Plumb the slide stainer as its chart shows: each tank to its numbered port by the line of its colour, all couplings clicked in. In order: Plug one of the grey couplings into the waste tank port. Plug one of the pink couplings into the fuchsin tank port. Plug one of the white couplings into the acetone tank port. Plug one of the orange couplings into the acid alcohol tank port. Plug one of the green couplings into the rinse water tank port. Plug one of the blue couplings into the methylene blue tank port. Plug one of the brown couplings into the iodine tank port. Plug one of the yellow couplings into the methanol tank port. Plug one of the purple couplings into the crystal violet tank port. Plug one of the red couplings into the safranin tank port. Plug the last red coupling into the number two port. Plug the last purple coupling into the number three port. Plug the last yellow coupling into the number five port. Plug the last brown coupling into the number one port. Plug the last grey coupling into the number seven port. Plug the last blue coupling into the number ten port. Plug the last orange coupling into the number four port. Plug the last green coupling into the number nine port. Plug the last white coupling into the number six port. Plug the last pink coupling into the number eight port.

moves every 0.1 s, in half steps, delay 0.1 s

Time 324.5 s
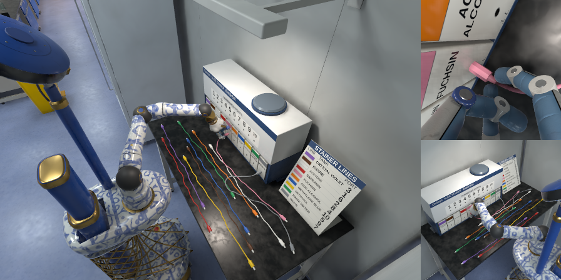C545 R514750512541589518418545465021t500528603i512507646m488507647e408688488

R482468484500482500500
R482472484500474498500t500500499
R483482482500468498500
R487490481500466500500e503470487
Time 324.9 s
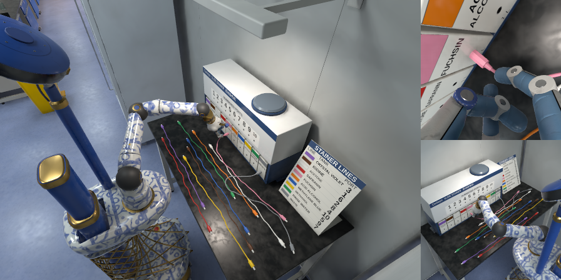C545 R510743509539589524425546452021t500528602i512507646m488507647e405681485

R489496482500464500500
R489502482500464500500t500500501
R491504482500464500500
R492504484502464500500
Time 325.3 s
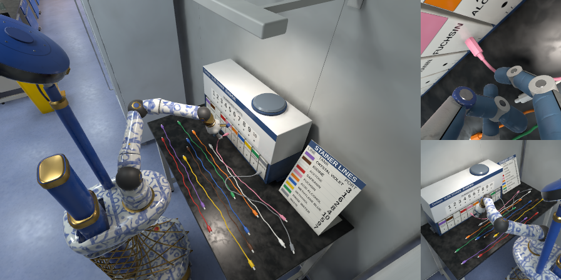C545 R508743505531589534441546434021t500528602i512507646m488507647e407674482

R491506482502464500500
R491504482500462500500
R492504484500462500500t500500499e528490489
R492504484500464500500e529494491
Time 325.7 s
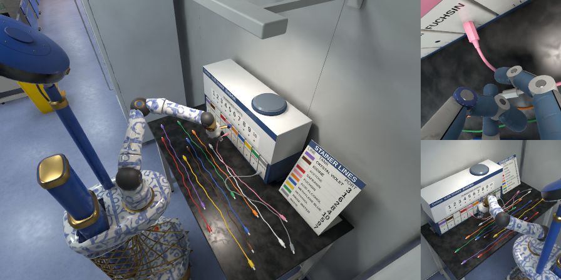C545 R505744502520588542463547420021t500528603i512507646m488507647e413669478

R492504484500464500500e530492488
R491504482502464500500e534492487
R492504484502464501500
R492504484500462502500t500500501
